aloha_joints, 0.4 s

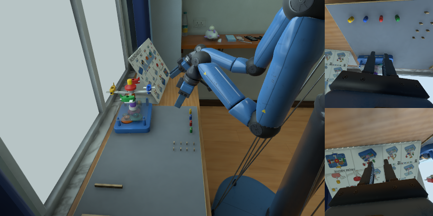R joints 13 11 89 32 -63 -44, 647 -237 968, 68 33 -66, -44 90 0, 30. L joints -25 -2 123 -13 -101 30, 451 100 1005, 39 7 -92, -17 98 0, 24. Torso joints 778. Base. Camera 132 819 1502, 41 -73 -55, -88 -47 -4
[-0.433, -0.041, 2.155, -0.231, -1.771, 0.522, 0.25, 0.225, 0.199, 1.554, 0.564, -1.098, -0.775, 0.31, 0.778, 0.000, 0.000, 0.000]

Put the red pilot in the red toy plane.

[-0.588, -0.133, 2.088, -0.318, -1.721, 0.884, 0.25, 0.225, 0.199, 1.553, 0.564, -1.098, -0.775, 0.32, 0.778, 0.000, 0.000, 0.000]
